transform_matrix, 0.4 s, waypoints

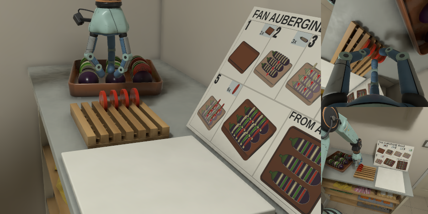R 478 -38 104, 0 0 -100, 98 18 0, 26, tips 0 -21 147, 18 11 146, -18 11 146. Base. Camera 246 -970 346, 34 88 -33, 93 -36 2
matrix: -0.176 0.984 0.002 0.478 0.984 0.176 0.003 -0.038 0.003 0.003 -1.000 0.104; gripper: 0.026; thumb: 0.000 -0.021 0.147; index: 0.018 0.011 0.146; middle: -0.018 0.011 0.146
base: 0.000 0.000 0.000

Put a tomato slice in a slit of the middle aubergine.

matrix: -0.004 1.000 0.002 0.459 1.000 0.004 0.002 -0.062 0.002 0.002 -1.000 0.094; gripper: 0.025; thumb: 0.000 -0.020 0.147
